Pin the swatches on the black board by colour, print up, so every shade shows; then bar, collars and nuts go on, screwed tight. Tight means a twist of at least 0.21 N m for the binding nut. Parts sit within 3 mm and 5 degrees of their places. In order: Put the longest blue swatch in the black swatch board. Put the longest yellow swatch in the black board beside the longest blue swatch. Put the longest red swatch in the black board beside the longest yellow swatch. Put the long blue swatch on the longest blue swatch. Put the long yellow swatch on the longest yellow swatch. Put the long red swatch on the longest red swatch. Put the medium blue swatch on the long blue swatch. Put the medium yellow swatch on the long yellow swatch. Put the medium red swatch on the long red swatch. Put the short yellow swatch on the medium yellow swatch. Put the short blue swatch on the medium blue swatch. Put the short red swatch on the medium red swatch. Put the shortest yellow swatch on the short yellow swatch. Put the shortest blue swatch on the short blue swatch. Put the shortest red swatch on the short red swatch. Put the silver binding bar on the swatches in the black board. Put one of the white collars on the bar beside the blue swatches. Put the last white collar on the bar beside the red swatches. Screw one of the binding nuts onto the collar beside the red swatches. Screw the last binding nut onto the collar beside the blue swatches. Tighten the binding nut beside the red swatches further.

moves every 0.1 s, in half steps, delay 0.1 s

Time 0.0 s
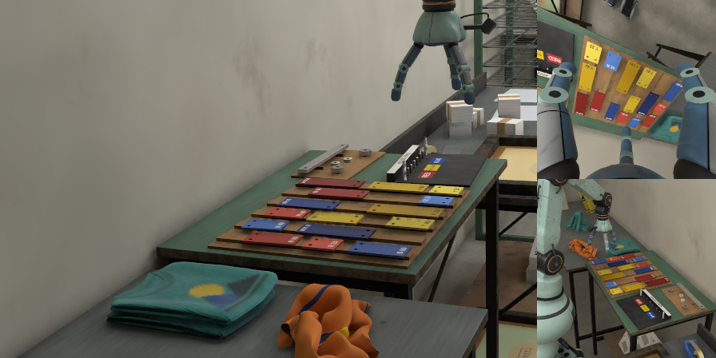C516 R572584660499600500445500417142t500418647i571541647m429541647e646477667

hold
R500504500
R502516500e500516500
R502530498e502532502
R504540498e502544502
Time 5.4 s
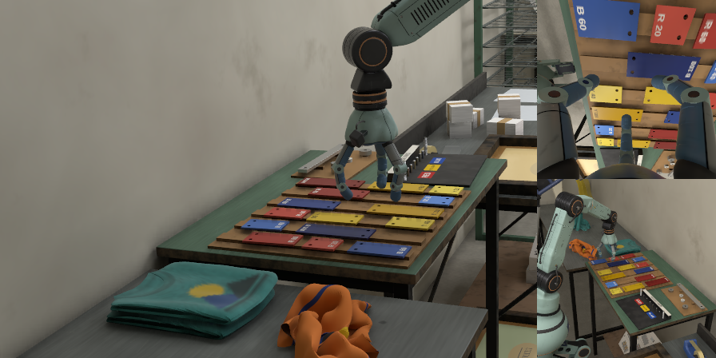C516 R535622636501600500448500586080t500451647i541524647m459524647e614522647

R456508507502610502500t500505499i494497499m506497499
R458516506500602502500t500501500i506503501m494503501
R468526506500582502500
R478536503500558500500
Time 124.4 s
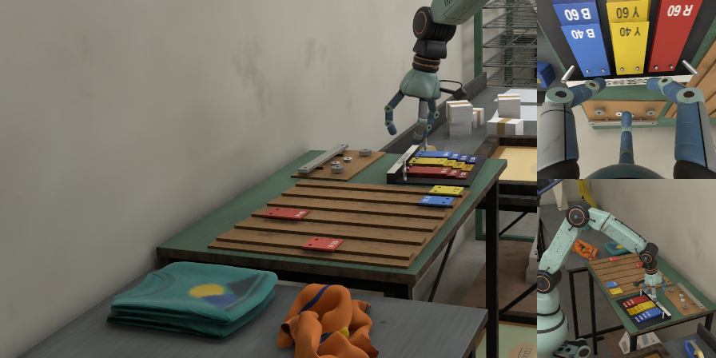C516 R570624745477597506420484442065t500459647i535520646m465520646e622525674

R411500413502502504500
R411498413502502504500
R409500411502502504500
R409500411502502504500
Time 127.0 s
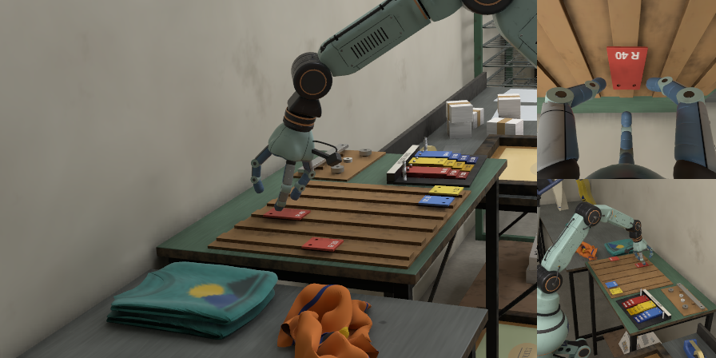C516 R494632671469594515419482445065t500459647i535520646m465520646e592538654

R500526500500502500500
R500524500
R500518500
hold
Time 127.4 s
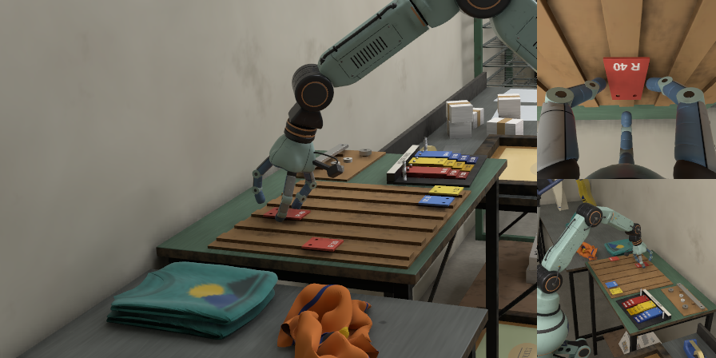C516 R494638671469594516418482446065t500459647i535520646m465520646e590539654

hold
R500502500
hold
Rt500505500i496498500m504498500
hold
Rt500505500i496498500m504498500
Rt500505500i496498500m504498500
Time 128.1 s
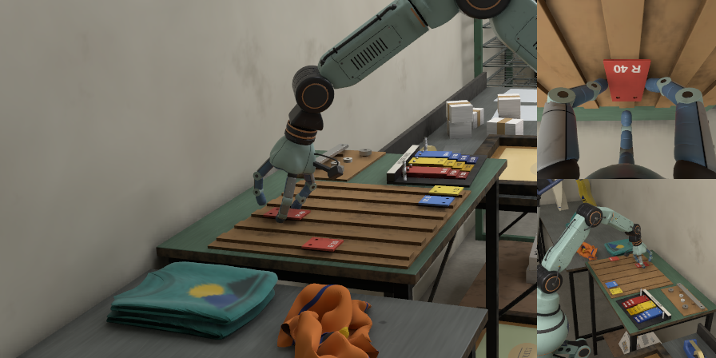C516 R494638671469594516418482446059t500463646i533519646m468519646e590540654

Rt500502499i497498499
Rt500504499i495496499m504497499
Rt500503499m503498499
Rt500505499i494495499m503498499
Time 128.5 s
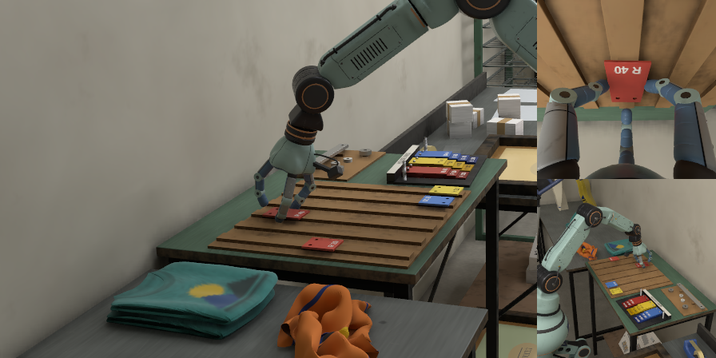C516 R494638671469594516418482446054t500464646i531519646m472517646e590540654

R500494500
R500486500i496495499
R500470500i496494498
R500454502
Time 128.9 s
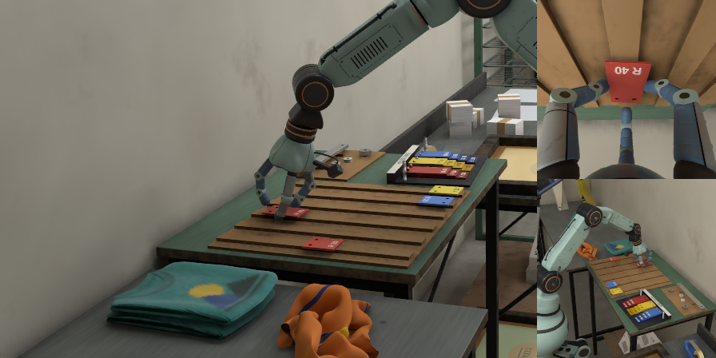C516 R494637671469594516418482446051t500465646i530519647m474515645e590539654

R508450508
R521452515
R544466532500498498500
R565480550500496496500
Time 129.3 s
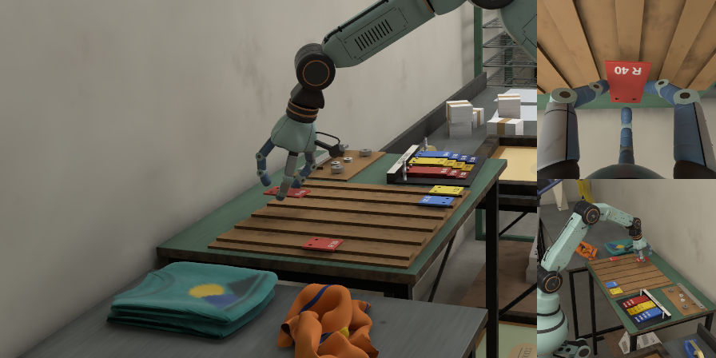C516 R496627673469594516418482446051t500465646i530519646m475515645e595535654

R582492563500498494500i497493499
R592498569500498494500
R596500573500496494500
R596500573500496492500
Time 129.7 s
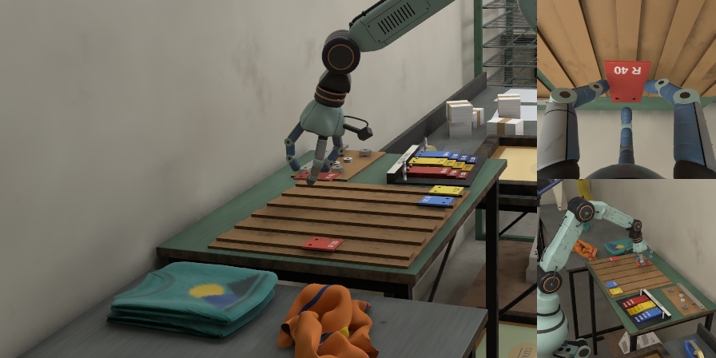C516 R510624684471594515419484444051t500465646i530518646m475515645e607527657

R596500573500498492500
R596500573500498494500
R596500573500496494500
R594500571502496492500
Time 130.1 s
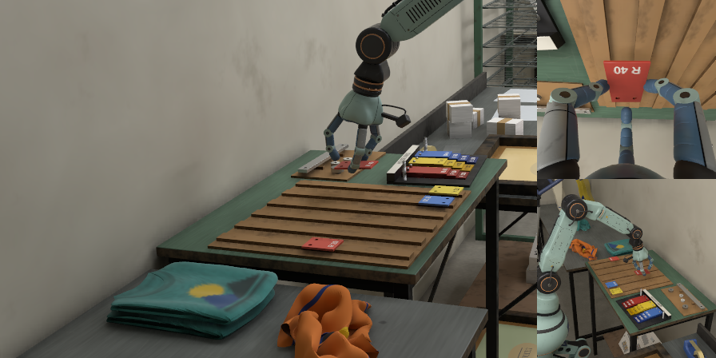C516 R535624702474596514420487442051t500465646i531518647m475515645e618522659

R594500573502498492500
R594502573500498494500
R590506569500498494500
R584512563502498492500
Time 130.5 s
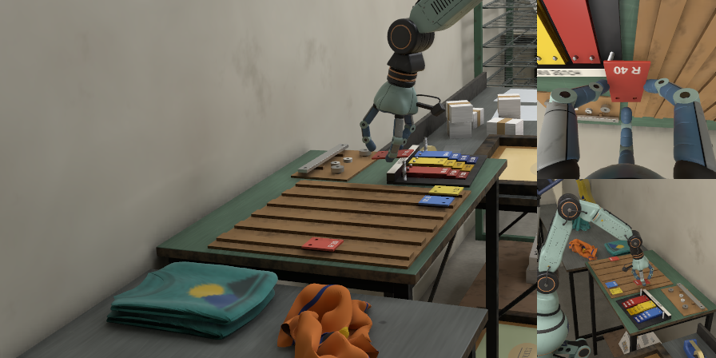C516 R556624718478597513421490439051t500465646i531518647m475515645e625520660

R563522546502498494500
R542528532
R521528517
R504520506
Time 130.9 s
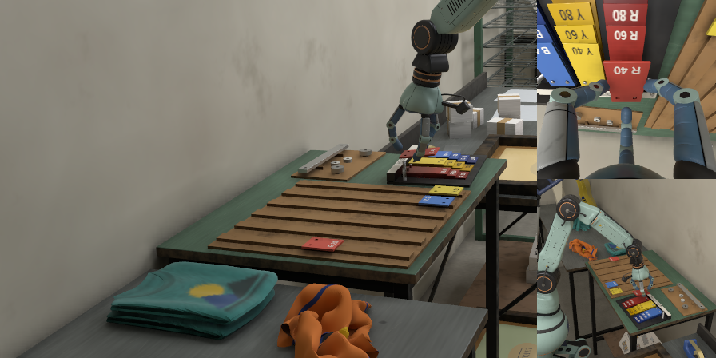C516 R570629729481597513422493438051t500465646i531518647m475515645e626520663

R500510500
hold
hold
hold
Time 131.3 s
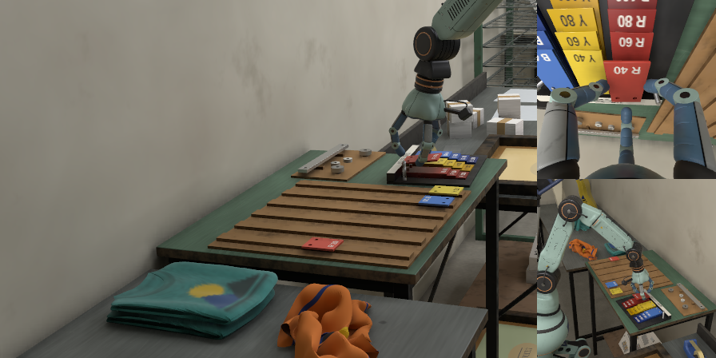C516 R571631729481597513422493438051t500465646i531518647m475515645e625521664

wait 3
R498502500500498498500
R498506496
R498510494500498500500
R498510496498498500500
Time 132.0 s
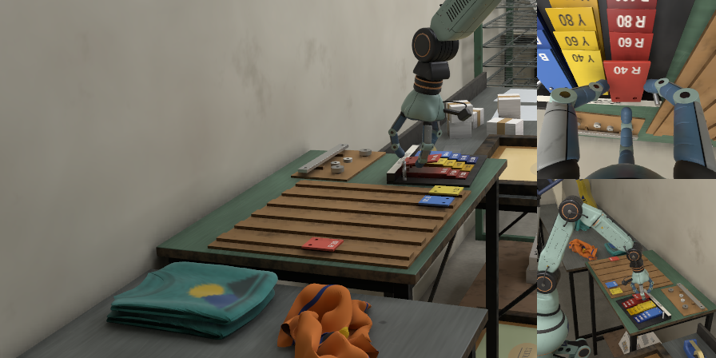C516 R571632729482597513422494438051t500465646i531518647m475515645e625521664

R498510498498498500500
R498510500
R500508498
R500506498
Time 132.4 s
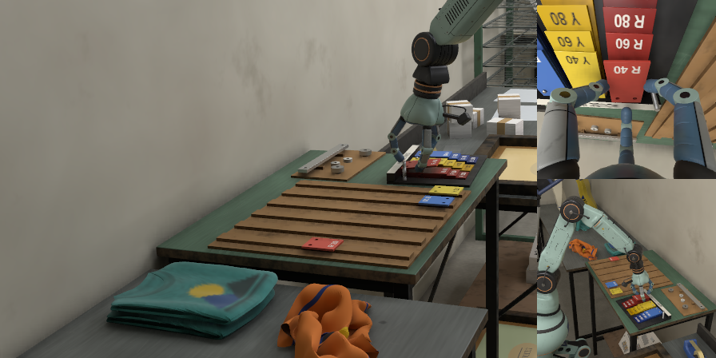C516 R570635728482598512423493437051t500465646i531518647m475515645e624521665

R500504500
hold
hold
hold
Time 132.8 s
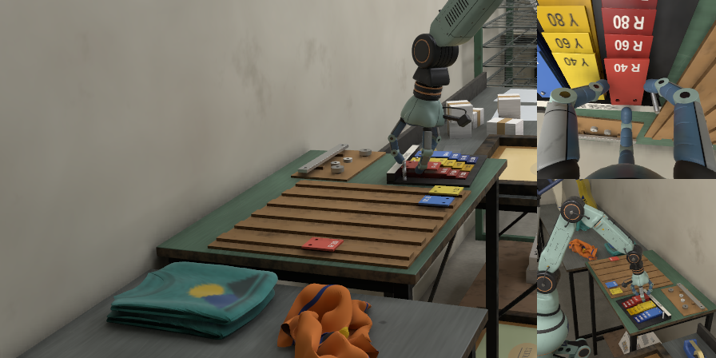C516 R570635728482598512423493437051t500465646i531518647m475515645e624522666

hold
R502500502
hold
hold
R498500500
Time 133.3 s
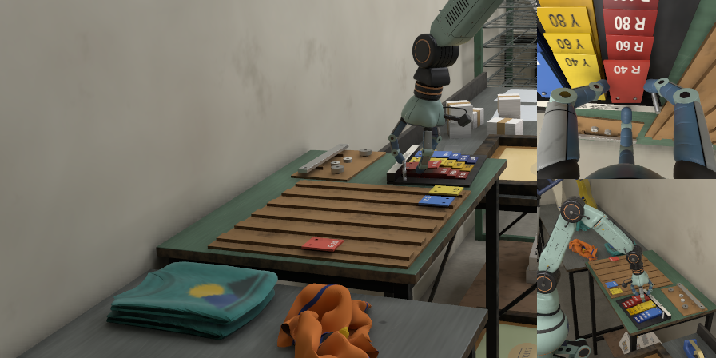C516 R571635728482598512423493437051t500465646i531518647m475515645e624522666

hold
hold
R500500498
R502500498
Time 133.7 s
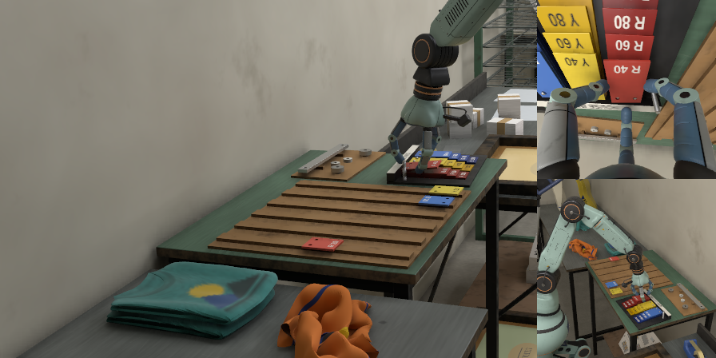C516 R571635728482598512423493437051t500464646i531518647m475515645e624522666

R502500500
R500500502
hold
hold
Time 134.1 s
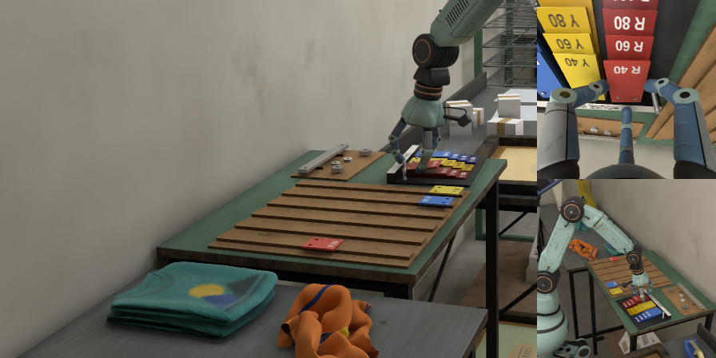C516 R571635728482598512423493437051t500465646i531518647m475515645e624522666

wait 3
Rt500502500i498497499
R498500500t500499500i499500500
R498498500t500498500i502501500m498501500
Rt500496500i504502500m496502500
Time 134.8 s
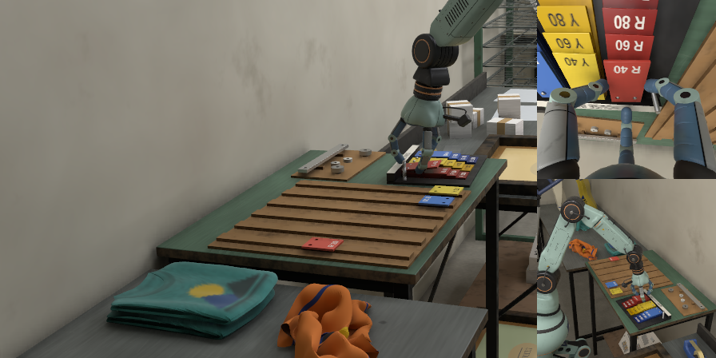C516 R570635728482598512423493437052t500463647i532519647m475515645e624522666

R500496500t500496500i504502500m495503500
R500494500t500498500m494504501
R500490500m495503501
R500484500m496502501
